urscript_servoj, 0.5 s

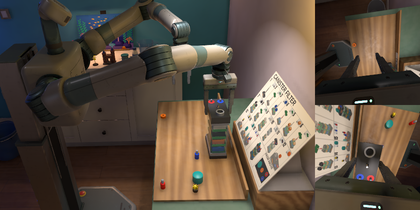R joints 113 9 -121 69 -59 74 139, 712 -43 1023, 0 0 -100, -100 -2 0, 88. L joints 115 40 -108 109 107 -83 -24, 566 200 1049, 0 0 -100, 100 1 0, 63. Torso joints 694. Base. Camera 513 -1119 1720, -5 85 -52, 100 2 -5
servoj([1.9652, 0.1528, -2.1150, 1.2077, -1.0220, 1.2966, 2.4244]) # right
rq_move(79) # right
servoj([1.9994, 0.6947, -1.8843, 1.9051, 1.8676, -1.4418, -0.4175]) # left
rq_move(129) # left
set_torso([0.694])
set_base([0.000, 0.000, 0.0000])

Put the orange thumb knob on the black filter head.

servoj([2.0031, 0.1612, -2.0932, 1.2017, -1.0003, 1.3425, 2.4012]) # right
servoj([1.9815, 0.7200, -1.9092, 1.9706, 1.8313, -1.4027, -0.2618]) # left
rq_move(135) # left
set_base([0.000, 0.000, 0.0006])
